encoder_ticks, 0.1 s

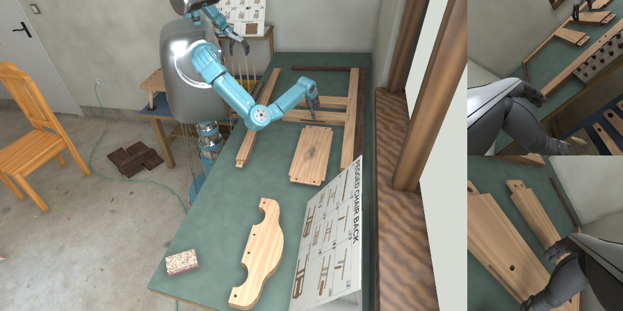R joints 38 36 -35 93 55 -62 -38, 543 -210 52, 23 -13 -96, 48 88 -1, 84, tips 15 -3 125, 21 96 126, 4 96 126. L joints 15 129 -55 137 55 3 36, 291 398 169, 0 0 -100, -91 42 0, 80, tips 15 0 124, 21 -95 125, 4 -95 125. Torso joints 340. Base. Camera 13 -1390 896, 6 76 -65, 97 -18 -13
2476,2456,1646,3101,2670,1348,1616,84,15,-3,125,21,96,126,4,96,126,2219,3519,1417,3607,2671,2084,2459,80,15,0,124,21,-95,125,4,-95,125,340,0,0,2048

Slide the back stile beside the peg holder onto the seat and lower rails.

2533,2511,1537,3099,2717,1414,1662,85,15,-4,124,21,96,126,4,96,126,2219,3517,1417,3607,2671,2082,2458,79,15,0,124,21,-95,125,4,-94,125,340,0,0,2048
